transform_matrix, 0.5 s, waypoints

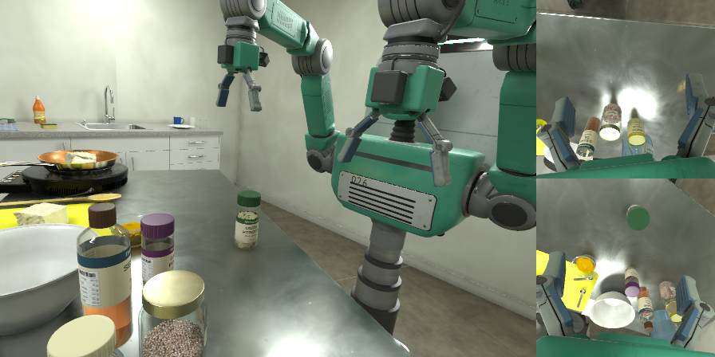R 518 -167 334, 0 0 -100, 0 100 0, 116. L 525 206 277, 0 0 -100, 0 100 0, 116. Base. Camera 902 390 356, -64 -72 -26, -76 65 9
right matrix: -1.000 0.000 -0.004 0.518 0.000 1.000 0.001 -0.167 0.004 0.001 -1.000 0.334; gripper: 0.116
left matrix: -1.000 0.000 -0.001 0.525 0.000 1.000 0.000 0.206 0.001 0.000 -1.000 0.277; gripper: 0.116
base: 0.000 0.000 0.000

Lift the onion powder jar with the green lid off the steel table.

right matrix: -1.000 0.000 -0.002 0.518 0.000 1.000 0.000 -0.166 0.002 0.000 -1.000 0.334
left matrix: -1.000 0.000 -0.002 0.525 0.000 1.000 0.000 0.207 0.002 0.000 -1.000 0.277
base: 0.036 -0.078 0.184
